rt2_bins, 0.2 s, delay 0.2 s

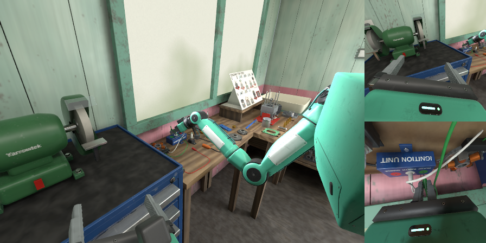R 772 -300 79, 80 -4 -60, 5 100 -1, 11. L 512 348 282, 86 -51 -7, -50 -79 -34, 110. Base. Camera 320 482 539, 41 -82 -40, -89 -45 1

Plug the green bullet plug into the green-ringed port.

0 128 127 124 128 128 128 254 128 128 128 128 128 128 0 128 128 128
